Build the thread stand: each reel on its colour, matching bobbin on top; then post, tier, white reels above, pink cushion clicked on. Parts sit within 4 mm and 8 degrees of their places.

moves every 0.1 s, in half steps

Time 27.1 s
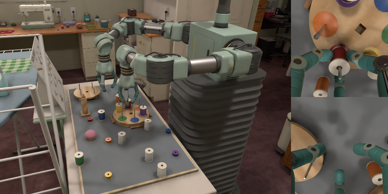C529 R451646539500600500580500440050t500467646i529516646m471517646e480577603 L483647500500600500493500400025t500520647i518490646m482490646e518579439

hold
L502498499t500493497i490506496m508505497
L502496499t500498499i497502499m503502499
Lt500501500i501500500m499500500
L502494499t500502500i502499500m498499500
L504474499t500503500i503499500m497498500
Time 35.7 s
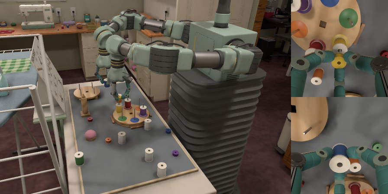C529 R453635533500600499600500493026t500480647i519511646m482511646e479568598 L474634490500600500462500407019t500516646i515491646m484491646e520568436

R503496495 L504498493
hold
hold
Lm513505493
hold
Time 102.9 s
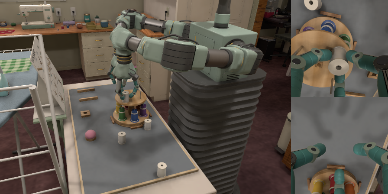C529 R472634531500600500600500491050t500467646i529517646m471516647e480567601 L483623475500600500453500412028t500520646i519489646m480489646e529560422

L504472499t500504500i503498500m497498500
L506450500t500508500i506496500m494497500
L520432493500508500500t500511500i508495500m492495500
L539432483500518500500
L563458473500530500500
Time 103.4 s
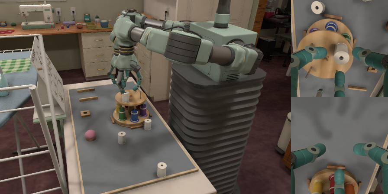C529 R472634531500600500600500491050t500467646i529517646m471516647e480567601 L486613473500600500448500415048t500532646i528484646m472484646e532554421

R502498499 L579496467500538500500t500502500i502499500
R502498499 L586528462500544500500
L584546464500548500500
L574558468500548500500
L565568473501546498500
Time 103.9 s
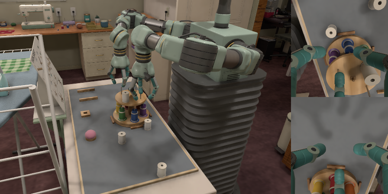C529 R472635531500600500600500491050t500467646i529517646m471516647e480567601 L503620466499600500423500436051t500533646i529483646m471484646e541555409

L549576480501544498500
L533580486500542500500
L518584494500540500500
L509584498500538500500e490542499
L504572501500526500500
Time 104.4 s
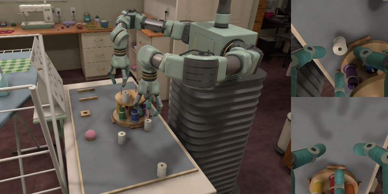C529 R472635531500600500600500491050t500467646i529517646m471516647e480567601 L508638464500600500407500462051t500533646i529483646m471484646e543565404

L502556501500514500500
L502532501
hold
L502502501499500502500
hold
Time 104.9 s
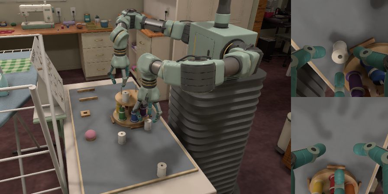C529 R472635531500600500600500491050t500467646i529517646m471516647e480567601 L508644464500600500406500466051t500533646i529483646m471484646e542569404

hold
hold
L502524501t500492500i493504500m507504500
L502546501t500488500i490506500m510506500
L502554501t500488500i490506500m510506500
L500538500t500490500i490506500m510505500
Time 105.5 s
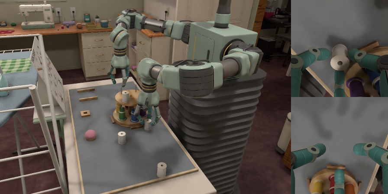C529 R472635531500600500600500491050t500467646i529517646m471516647e480567601 L508650464500600500406500465032t500523647i521488647m479488647e541573404

Lt500497499i496502498m505502498
L502502501t500495497i493504496m507504496
Lt500493496i489506494m511506494
hold
Lt500493497
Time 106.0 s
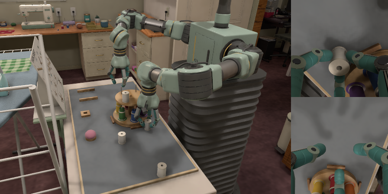C529 R472635531500600500600500491050t500467646i529517646m471516647e480567601 L507652464500600500406500466026t500520646i518490646m482490646e541574405

hold
hold
L504476501
L504454501500498500500
L502426501500490500500
L502410501500482500500
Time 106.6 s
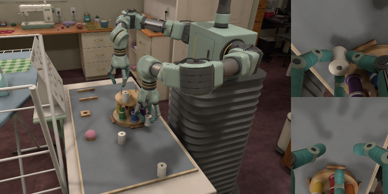C529 R472635531500600500600500491050t500467646i529517646m471516647e480567601 L508644464500600500407500463026t500520646i518490646m482490646e541571404

L502400501500476500500
L501396502500474500500
L497398512500474500500
L493398521500474500500
L484400539500472500500
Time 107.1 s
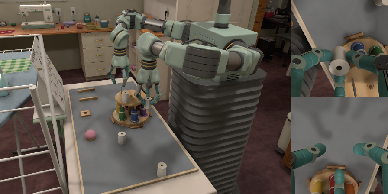C529 R472634531500600500600500491050t500467646i529517646m471516647e480567601 L507625465500600500415500448026t500520646i518490646m482490646e543558406

L475402556501470498500
L467414570500470500500
L466434574500474500500
L474470559500482500500
L484500537500490500500
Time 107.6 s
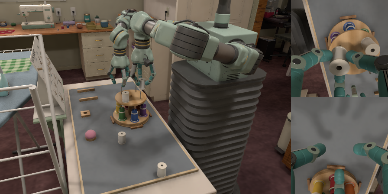C529 R472635531500600500600500491050t500467646i529517646m471516647e480567601 L500609479500600500427500432026t500520646i518490646m482490646e536549418

L494512515
hold
hold
hold
L504498501
hold
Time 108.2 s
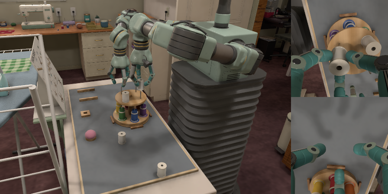C529 R472635531500600500600500491050t500467646i529517646m471516647e480567601 L499611481500600500428500431026t500520646i518490646m482490646e534550420

L502502501
L502508501
L501514502
L502514501
L502514501
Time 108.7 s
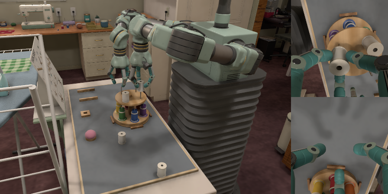C529 R472635531500600500600500491050t500467646i529517646m471516647e480567601 L499613481500600500428500431026t500520646i518490646m482490646e533551420

L504516499
L504524499
L504536499
L502544501
L502544501
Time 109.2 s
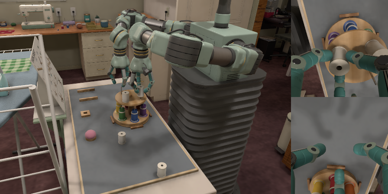C529 R472635531500600500600500491050t500467646i529517646m471516647e480567601 L499620481500600500428500431026t500520646i518490646m482490646e532555419

L502532501
L502516499
hold
L504500501
hold
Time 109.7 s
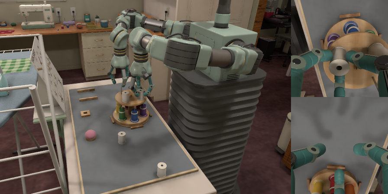C529 R472635531500600500600500491050t500467646i529517646m471516647e480567601 L499624481500600500428500431026t500520646i518490646m482490646e531558419

hold
hold
L502498499
R502484499 L502496499t500496499i494503498m506503498
R502462499 L502494499t500501500i499500500m501500500
R503432497 Lt500502500i501499500m499499500
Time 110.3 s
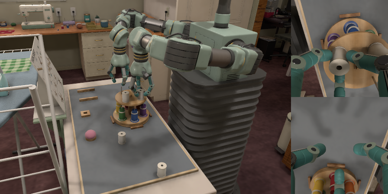C529 R472631531500600500600500491050t500467646i529517646m471516647e480566601 L499623481500600500428500431028t500521646i519489646m481489646e531558419

R504410493 Lt500503500i502499500m498499500
R507402473500502500500 L504486499t500503500i503498500m497498500
R508410444 L504470499t500508500i507496500m493496500
R511434410 L504448493t500509500i508495500m492495500
R514460384 L505432481t500508500
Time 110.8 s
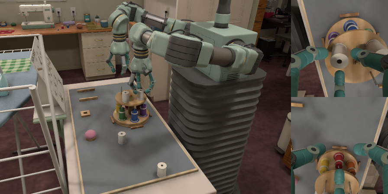C529 R473614521500600500600500491050t500467646i529517646m471516647e481556594 L499618481500600500428500431045t500530646i526485646m474485646e532556419

R515482370 L511436459
R517494364 L520460431
R517500362 L526490408
R517500362500502500500 L529516396
R515500361 L528532394
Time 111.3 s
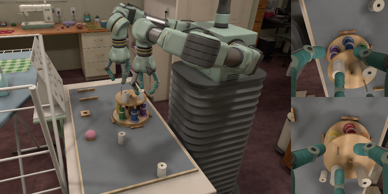C529 R476613492501600501599499490050t500467646i529517646m471516647e479554566 L503613464500600500428500431050t500533646i529483646m472484646e542552409

R515500363 L529540396
R514502365498502501500 L527540395
R516502368 L527540397
R516500368 L527540397
R516500368 L529540398
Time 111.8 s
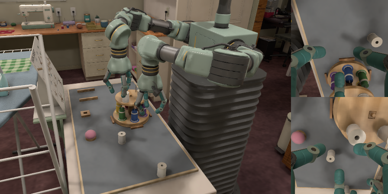C529 R479614463501600501599499489050t500467646i529517646m471516647e486555536 L508623442500600500428500431050t500533646i529483646m472484646e558558395

R515506372 L529540398e571522456
R512518383 L526538399
R510534405 L526538401
R508554436498502501500 L526538401
R505570466 L526540401
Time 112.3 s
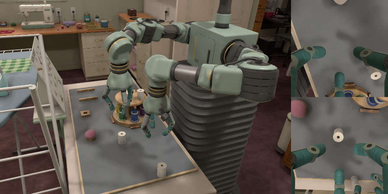C529 R481621441501600500599499489050t500467646i529517646m471516647e502562510 L514632420500600500428500431050t500533646i529483646m472484646e573563386

R503580488 L524538399
R501584498 L526540401
R501586504 L524540407
R503580505 L522540423
R503566505 L516536446
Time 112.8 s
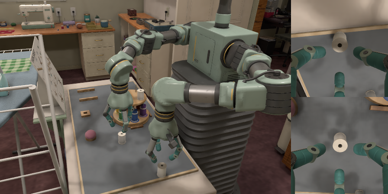C529 R481639439500600500599500488050t500467646i529517646m471516647e502574508 L519641400500600500428500431050t500533646i529483646m472484646e585569382

R503546505 L509526471
R502524507 L505514489
hold
L501498502
hold
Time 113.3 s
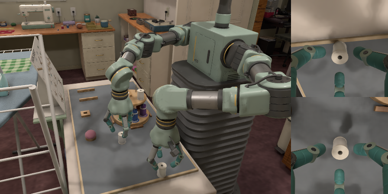C529 R481644440500600500599500488050t500467646i529517646m471516647e502577508 L520644397500600500428500431050t500533646i529483646m472484646e587571381

hold
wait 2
R502496507 L500496506
R504496509
hold
L499496504
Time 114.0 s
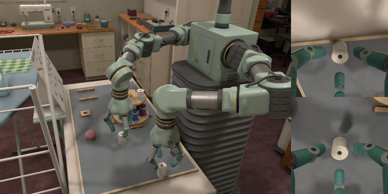C529 R481644440500600500599500488050t500467646i529517646m471516647e501577509 L519644397500600500428500431050t500533646i529483646m472484646e587571381

hold
hold
hold
R503524505t500504500i497498500m504498500 L501522502t500497500i497502500m503502500
R503548505t500512500i490494500m511494500 L501546502t500489500i490506500m510505500
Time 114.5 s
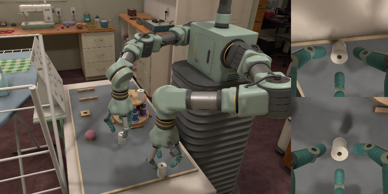C529 R481646440500600500599500488047t500469647i528516646m473516647e501578509 L519645397500600500428500431047t500532646i527484646m473484646e587571381

R503554505t500512500 L501554502m510505500
R503538505t500512500i490494500m511494500 L501538502t500489500i490506500m510506500
Rt500505500i496498500m505497500 Lt500499500i498501499m502501499
R503500505t500501500i499500500m501499499 L501500502t500497499i495503498m505503498
Rt500503498i495497498m506496497 L503496503t500494497i490505495m509506495
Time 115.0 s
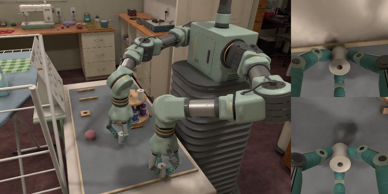C529 R481652440500600499599500488027t500479647i520511647m481511647e502582508 L519652397500600500428500431028t500522646i519490646m481489646e586575381

R503498505t500508496i490494495m511494494 L501496502t500491496i489506495m511506495
Rt500510495i488493494m513493493
Rt500509496
Lt500493497
Rm512493495
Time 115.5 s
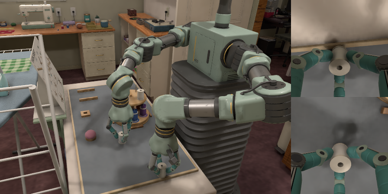C529 R481652440500600500599500488025t500481646i519510646m483510646e502582508 L519652397500600500428500431026t500521645i518490645m482489645e586575381

hold
hold
R503474505 L500480506
R503448505 L497460512
R503416505 L490440530
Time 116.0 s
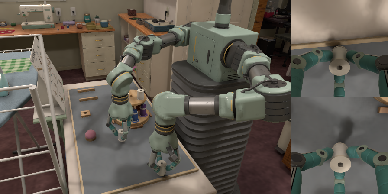C529 R481647440500600500599500488025t500481646i519510646m482510646e501580508 L519648398500600500428500431026t500521645i518490645m482489645e586574381

R502398507 L480430553e468464510
R502386509 L470432575
R500386516 L462438589
R494394538 L458446597
R486406562 L457448601
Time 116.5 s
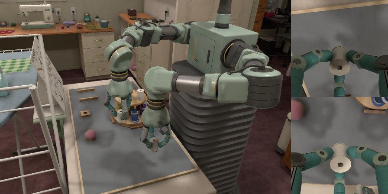C529 R481627442500600500599500488025t500481646i519510646m482510646e500566511 L513637412500600500428500431026t500521645i518490645m482489645e576567384

R476428593i487495494m512494494 L457450602
R470448616 L456450604
R466464630e432474621 L459452603
R465472634e439484623 L459450601
R465476634 L459450601
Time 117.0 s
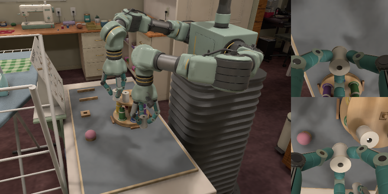C529 R473615467500600499599500488025t500481646i519511646m482510646e486556535 L502626435500600500428500431026t500521645i518490645m482489645e560561393

R463478633 L459452601
R463478633 L457452601
R463478635 L457452601
R463478635 L457450602
R463478635 L459450603
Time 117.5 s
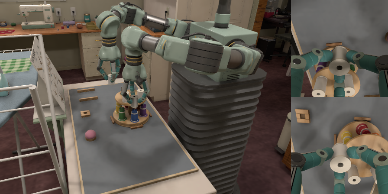C529 R466611492500600499599500488025t500481646i519511646m482510646e479553563 L493617454500600500428500431026t500521645i518490645m482489645e544554406

R463478633 L459450603
R465478634 L459452601
R464478631 L458452599
R464484629 L460454599
R468502614 L460460599
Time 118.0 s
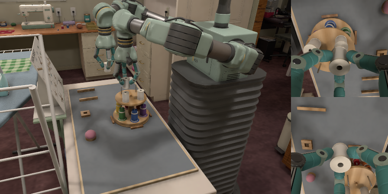C529 R457607521500600499599500488025t500481646i519511646m482510646e481551588 L484607476500600500428500431026t500521645i518490645m482489645e532548424

R475526595 L461470595
R486552562 L467498578
R493568535 L477524556
R499568512 L488540530
R502554501502502501500 L497536512
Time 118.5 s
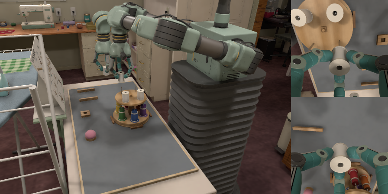C529 R453619534500600499599500488025t500481646i519511646m482510646e482557599 L477608492500600500428500431026t500521645i518490645m482489645e524549439

R503530497 L502522501m509507496
R505512497
L504500499
hold
hold
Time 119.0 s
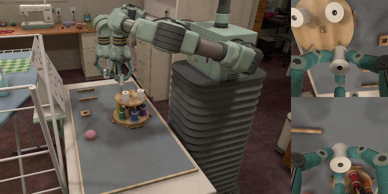C529 R453622534500600500599500487025t500481646i519511646m482510646e481559599 L477611492500600500428500431026t500521645i518490645m482490646e523551439

hold
Lm510506495
hold
R503498495 L505498495
R504498493 L506498493
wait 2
